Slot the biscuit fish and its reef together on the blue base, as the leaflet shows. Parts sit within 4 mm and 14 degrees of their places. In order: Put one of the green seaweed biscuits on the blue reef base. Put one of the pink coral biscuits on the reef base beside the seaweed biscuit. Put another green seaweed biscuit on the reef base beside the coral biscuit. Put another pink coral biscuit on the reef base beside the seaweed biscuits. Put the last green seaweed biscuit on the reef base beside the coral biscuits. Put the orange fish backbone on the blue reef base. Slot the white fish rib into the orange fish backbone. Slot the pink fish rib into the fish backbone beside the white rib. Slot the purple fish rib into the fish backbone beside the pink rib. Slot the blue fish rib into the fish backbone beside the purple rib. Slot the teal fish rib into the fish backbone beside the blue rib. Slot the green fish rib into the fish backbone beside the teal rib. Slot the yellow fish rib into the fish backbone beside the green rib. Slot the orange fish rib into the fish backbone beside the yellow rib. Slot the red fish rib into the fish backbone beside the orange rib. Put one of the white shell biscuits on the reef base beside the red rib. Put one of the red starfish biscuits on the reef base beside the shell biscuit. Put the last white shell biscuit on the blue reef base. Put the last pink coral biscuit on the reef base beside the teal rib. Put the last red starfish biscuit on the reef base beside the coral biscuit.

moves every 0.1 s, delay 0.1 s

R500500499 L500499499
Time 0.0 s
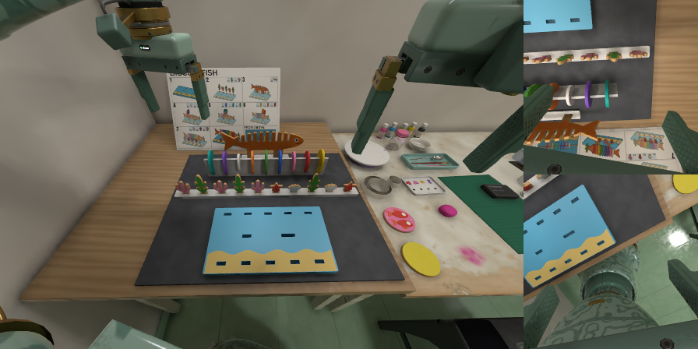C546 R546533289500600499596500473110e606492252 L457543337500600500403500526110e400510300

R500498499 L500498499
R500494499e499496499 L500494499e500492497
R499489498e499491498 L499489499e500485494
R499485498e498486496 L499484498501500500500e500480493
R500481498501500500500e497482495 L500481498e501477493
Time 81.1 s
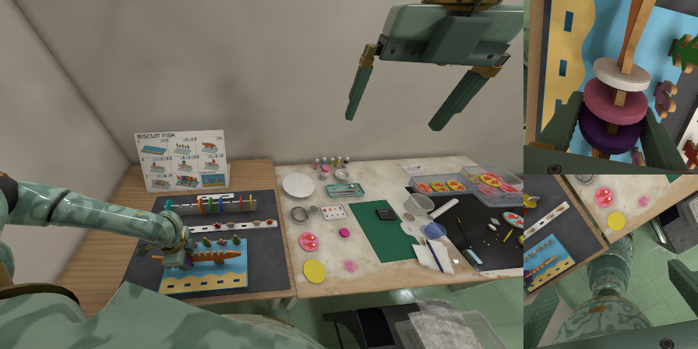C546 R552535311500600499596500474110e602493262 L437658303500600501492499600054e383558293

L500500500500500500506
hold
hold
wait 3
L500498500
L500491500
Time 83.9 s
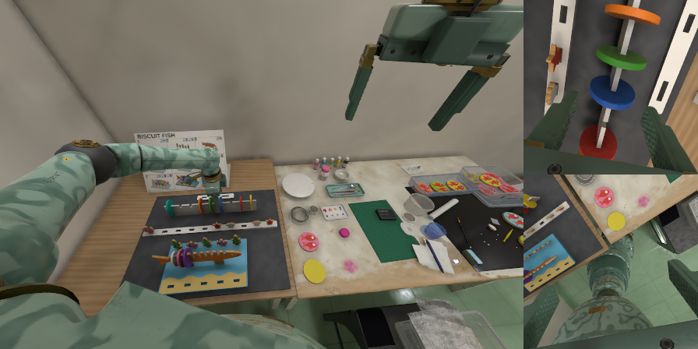C546 R552535311500600499596500474110e602493262 L454650362500600501492499600064e412559315

L501518503
L501522502
L500522500
L499522499
L500520499
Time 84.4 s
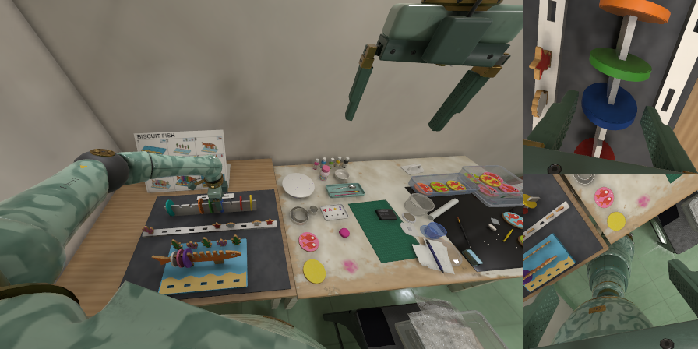C546 R552535311500600499596500474110e602493262 L454660362499600500492500600064e416565315

L500513500
L501507500
hold
hold
hold
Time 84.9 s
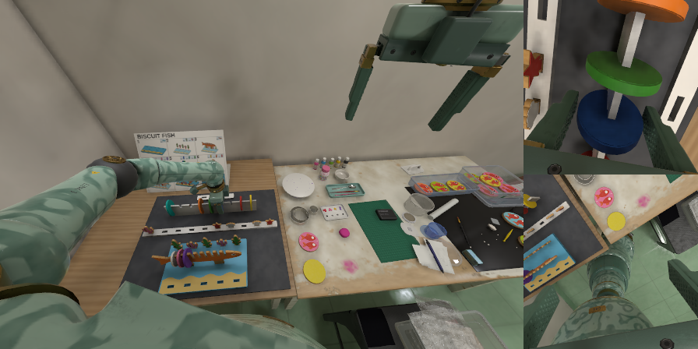C546 R552535311500600499596500474110e602493262 L454665362499600501492499600064e420569314

L499499500500500500497
L500500500500500500496
L500500500500500500497
hold
L500499500500500500497
hold
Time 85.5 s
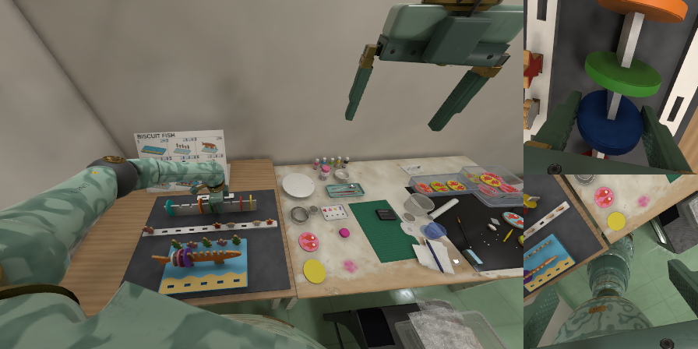C546 R552535311500600499596500474110e602493262 L454665362499600501492499600058e420569314

hold
L500499499501500500497
hold
hold
L500496500
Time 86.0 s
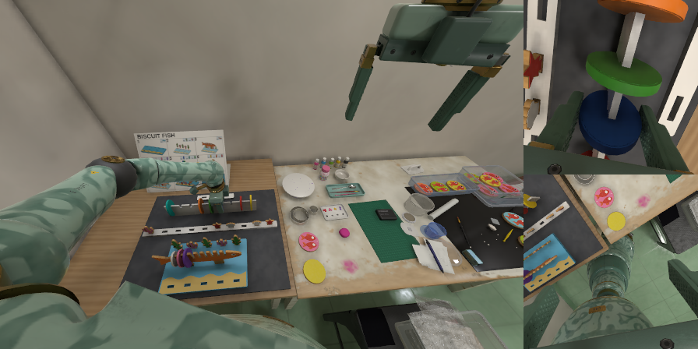C546 R552535311500600499596500474110e602493262 L454665362499600501492499600054e419569314

L500489500e497491503
L500482500
L500476499
L500472499
L500468500
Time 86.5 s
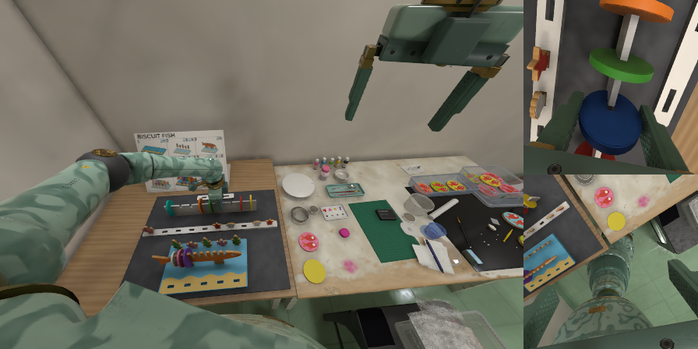C546 R552535311500600499596500474110e602493262 L454658362499600502492498600054e416564315

L498468493
L495472480
L492478465499500501500
L489485453
L488489445
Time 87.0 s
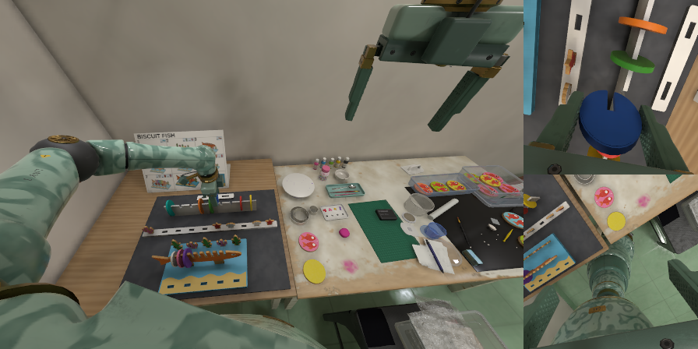C546 R552535311500600499596500474110e602493262 L453643354499600502492498600054e405555312

L488490443e467489478
L488491444e471490478
L488491444e472493476
L488490444e474494475
L488491443499501500500
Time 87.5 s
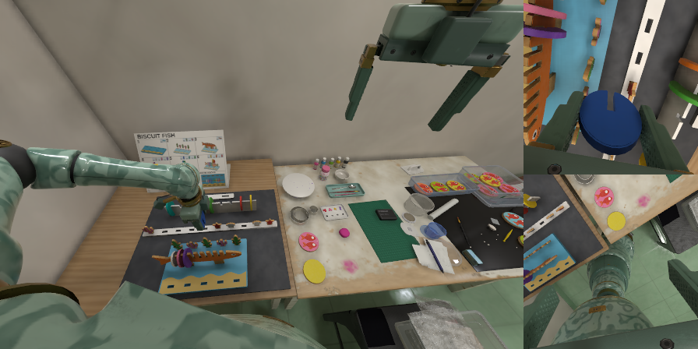C546 R552535311500600499596500474110e602493262 L447638326499600502492498600054e388550301

L490495452
L493502466
L496505481
L498503492
hold
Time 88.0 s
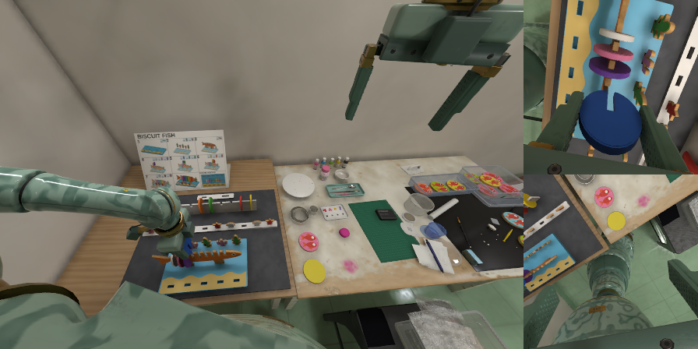C546 R552535311500600499596500474110e602493262 L443636305499600502493498600054e380549291

hold
hold
L501501499
L502503499
L501506499
L500509500
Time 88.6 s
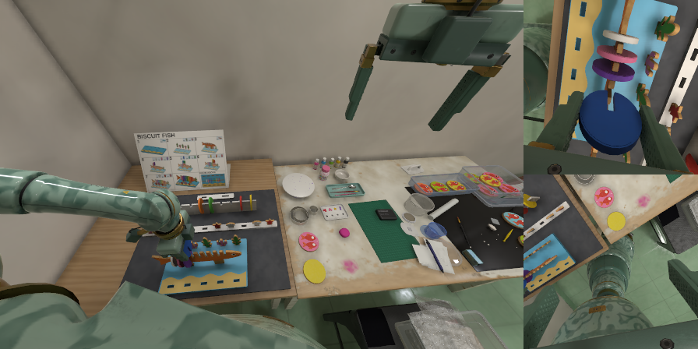C546 R552535311500600499596500474110e602493262 L443637304499600501493499600054e380550291

L500513500
L500517499
L500519500
L500519500
L500518500500499500500
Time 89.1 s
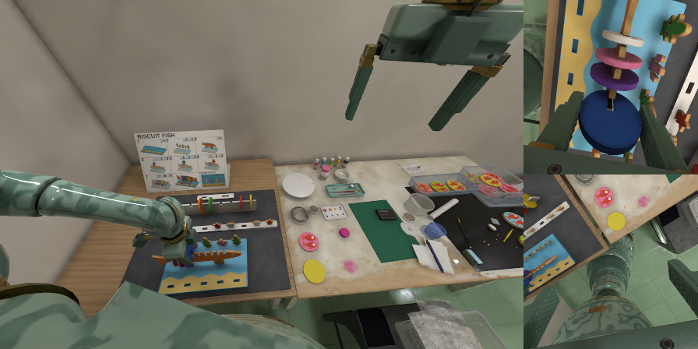C546 R552535311500600499596500474110e602493262 L443645304499600501493499600054e382553293

L500518500
L500518499
L500517500
L500514500
L500510499
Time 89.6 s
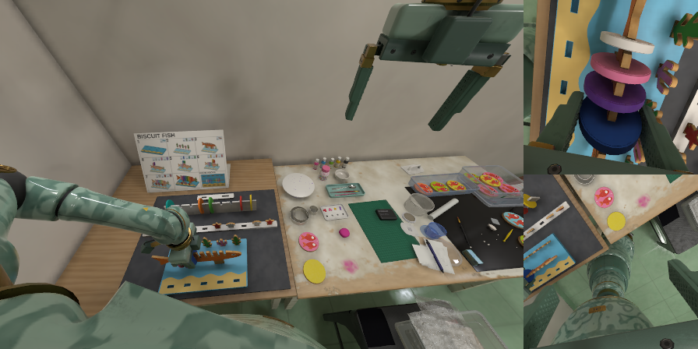C546 R552535311500600499596500474110e602493262 L443655304499600501492499600054e386558296

L500506499
hold
L500501500
hold
hold
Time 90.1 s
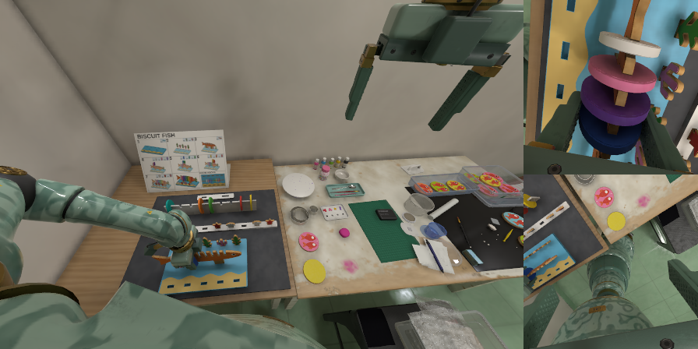C546 R552535311500600499596500474110e602493262 L443658304499600501492499600054e387559296

hold
L500500500500500500506
hold
hold
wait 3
L500494499
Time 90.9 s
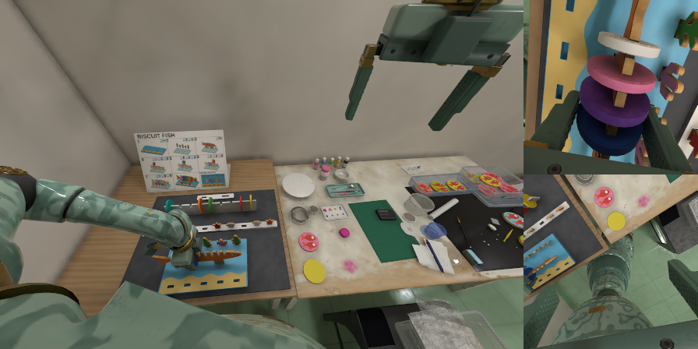C546 R552535311500600499596500474110e602493262 L443658304499600501492499600060e387560296

L500484499
L500473500e491484496
L500465500e490482494
L496467504e488482491
L489474513
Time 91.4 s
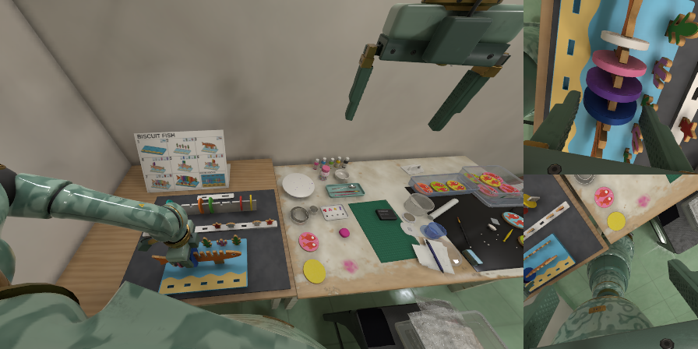C546 R552535311500600499596500474110e602493262 L443648304499600501492499600060e384554294

L480485525
L472496536
L468502542500500500504
L467505544
L467506544
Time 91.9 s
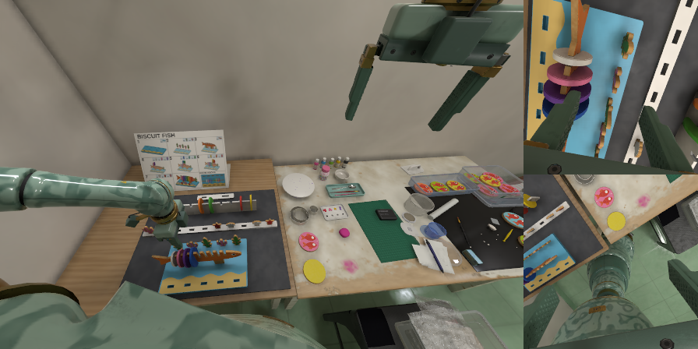C546 R552535311500600499596500474110e602493262 L431641318499600501492499600064e378548289

L466506543
L467506543
L467507543
L467507542501500500500
L467507543e515505518
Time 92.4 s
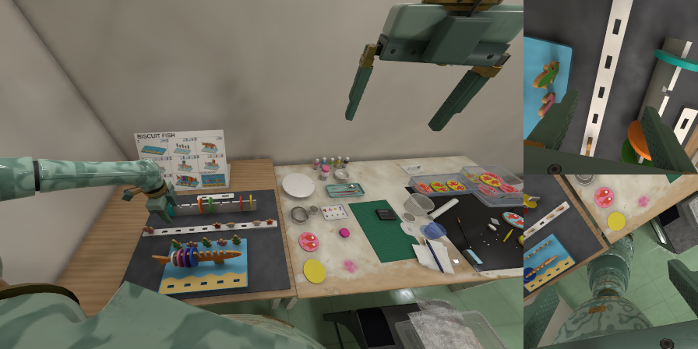C546 R552535311500600499596500474110e602493262 L414645339499600500492500600064e381549292

L471508537
L480511527
L489510514
L496505505
hold
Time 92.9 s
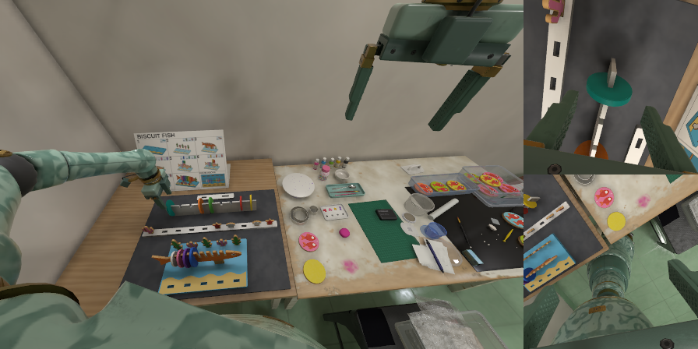C546 R552535311500600499596500474110e602493262 L400650358500600500492500600064e388553300

hold
L500500499
hold
L500501499
L500509497
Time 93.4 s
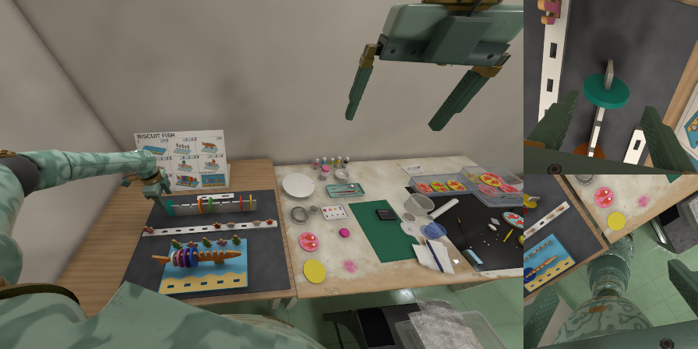C546 R552535311500600499596500474110e602493262 L399650358499600501492499600064e389554300

L500517496
L500521497
L501521499
L501521499
L500520499
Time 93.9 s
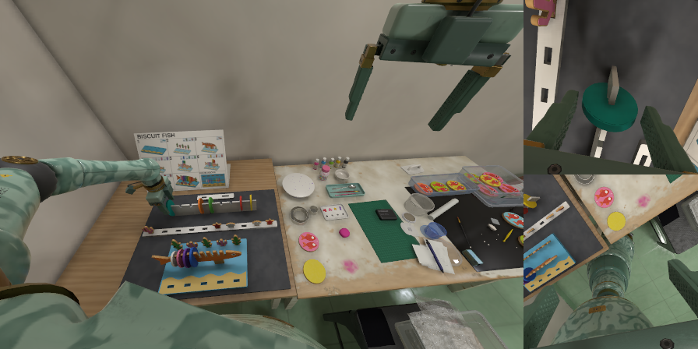C546 R552535311500600499596500474110e602493262 L399660357499600501492499600064e391558301

L500514500
L500507500
hold
hold
L500499500500500500497
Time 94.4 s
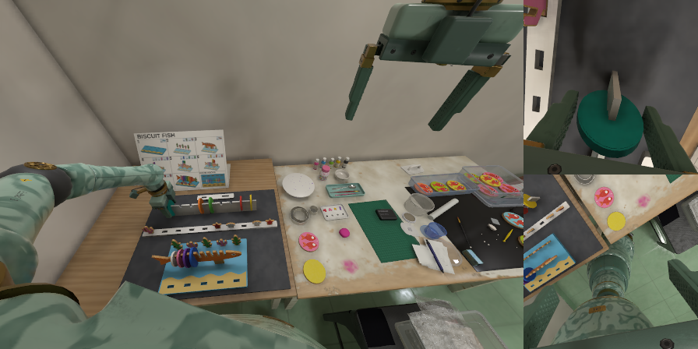C546 R552535311500600499596500474110e602493262 L399665357499600501492499600064e395563302

L500500500500500500496
L500500500500500500497
hold
L500499499500500500497
hold
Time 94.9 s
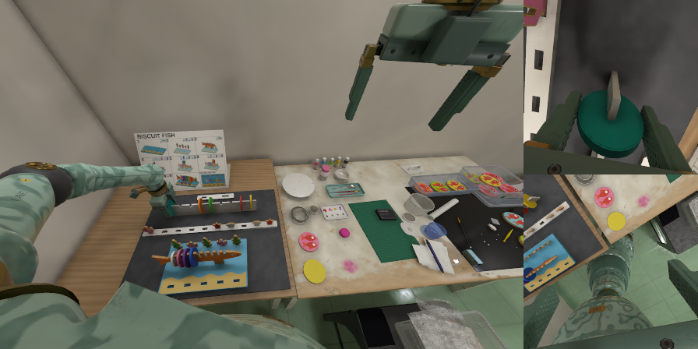C546 R552535311500600499596500474110e602493262 L399665357499600501492499600057e395563303

L500498500
L500492500500500500497
L500485500
L500478499
L500473499
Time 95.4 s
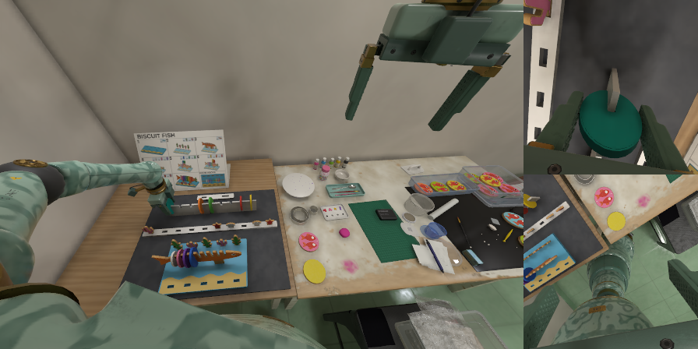C546 R552535311500600499596500474110e602493262 L399661357499600501492499600054e393561302

L500469499e488480495
L501468498
L507470492
L515475483
L523482473
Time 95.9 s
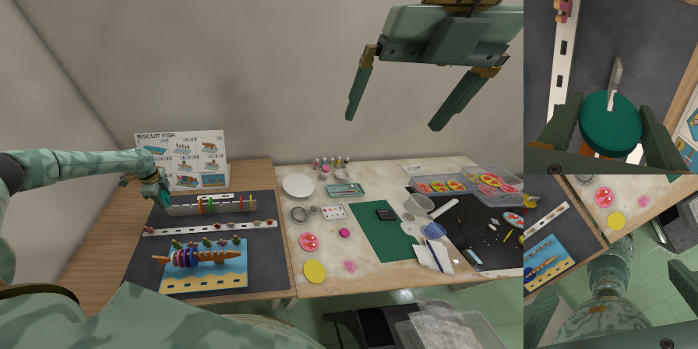C546 R552535311500600499596500474110e602493262 L402645355499600501492499600054e386551298

L530488465
L533490463
L533490462
L534490462
L533490462
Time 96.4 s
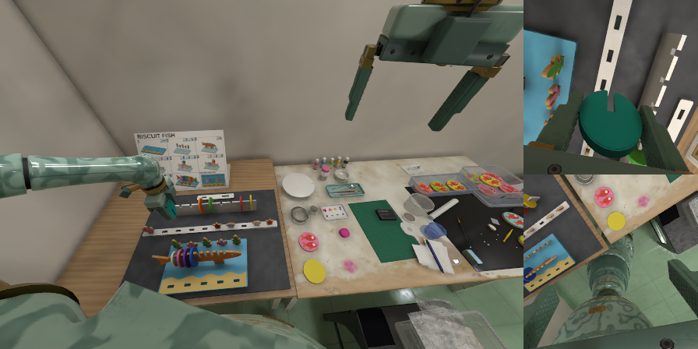C546 R552535311500600499596500473110e602493262 L418639337499600502492498600054e379547290

L533490462
L533490462
L533491462
L534492462e507501510
L533494463e510500515
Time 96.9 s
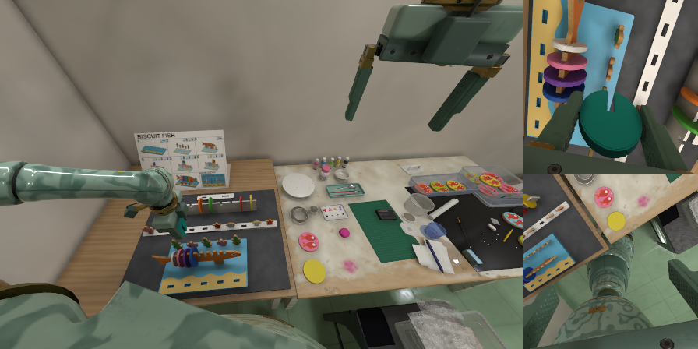C546 R552535311500600499596500474110e602493262 L434634319499600502492498600054e378547288

L530498467e514506517
L521506476e512508514
L511512487
L504509495
hold
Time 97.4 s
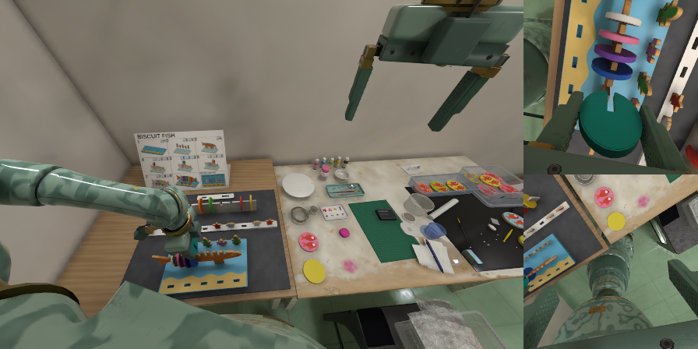C546 R552535311500600499596500474110e602493262 L448636304500600501492499600054e384549296

hold
hold
L500501499
L500503498
L500507499
L500510500
